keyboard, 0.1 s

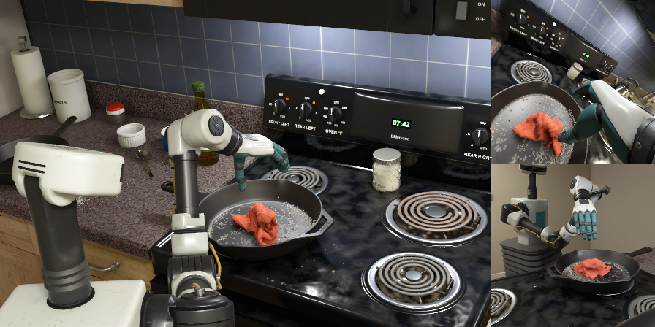R -32 716 1327, 12 98 16, 83 -19 53, 85, tips 15 -3 124, 21 97 126, 4 97 125, -13 97 122, -28 98 106. Camera 1801, -4 46 89, 100 9 0

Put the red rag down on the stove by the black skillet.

esc
